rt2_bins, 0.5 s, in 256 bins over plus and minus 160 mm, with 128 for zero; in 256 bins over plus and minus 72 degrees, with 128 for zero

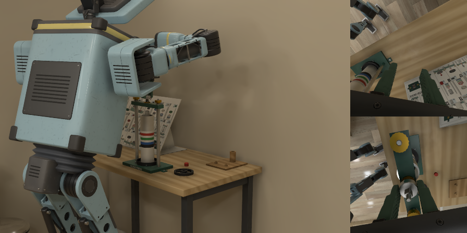R 367 -43 321, 0 0 -100, 98 -19 0, 31. L 389 204 308, 0 0 -100, 82 57 0, 42. Base. Camera -1302 -1255 570, 83 53 -16, 54 -84 0

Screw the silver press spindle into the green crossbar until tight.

0 128 128 126 128 128 36 254 128 128 128 128 128 128 157 128 128 128
